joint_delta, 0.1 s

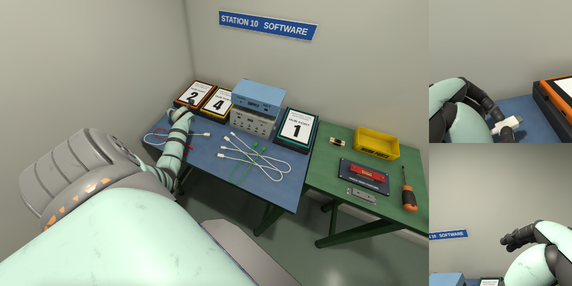R joints 64 84 -18 111 -88 68 -130, 428 -184 601, -1 84 -54, 100 5 5, 81, tips 13 -10 103, 18 89 104, 3 90 105. L joints 13 13 39 76 -21 -62 122, 405 641 38, 56 32 -77, 42 -90 -7, 3, tips 16 -27 90, 15 -48 92, 5 -38 53. Torso joints 336. Base. Head 43 52. Camera 69 51 658, 42 42 -80, 68 -73 -3

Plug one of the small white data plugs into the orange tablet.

R500500500500500500500500 L570526519389422491582497t502482489i504517488 B500500500
